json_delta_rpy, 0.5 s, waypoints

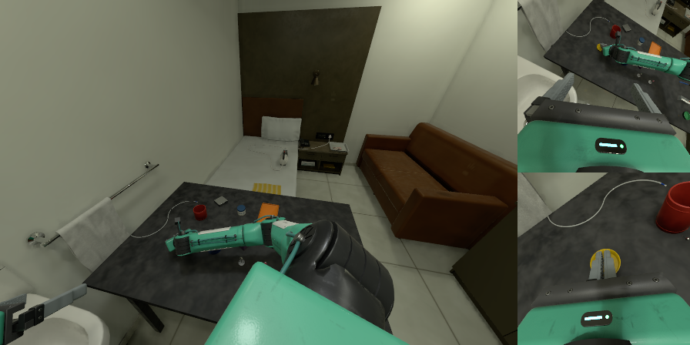R 737 -361 39, 78 -25 -57, -32 -95 -2, 3. L 531 -7 392, 36 -66 -66, -81 -58 13, 110. Base. Camera 100 -78 775, 42 -73 -53, -87 -50 0

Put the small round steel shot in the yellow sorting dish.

{"right": {"position": {"x": 2.7, "y": 0.5, "z": -11.7}, "grip": 0.05}, "left": {"position": {"x": -0.1, "y": -0.1, "z": 0.1}, "rotation": {"roll": 0.0, "pitch": -0.1, "yaw": 0.0}}, "base": {"forward": 0.1, "left": 0.0, "turn_left": 0.0}}
